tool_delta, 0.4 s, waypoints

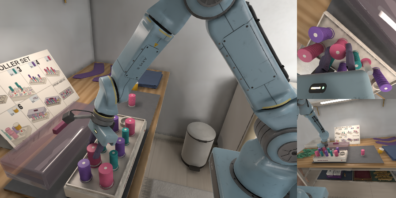R -149 404 391, -34 90 -26, -62 -1 78, 36. Base. Camera 523, 4 50 87, 100 -7 0

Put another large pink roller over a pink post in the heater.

R498500504500500500491
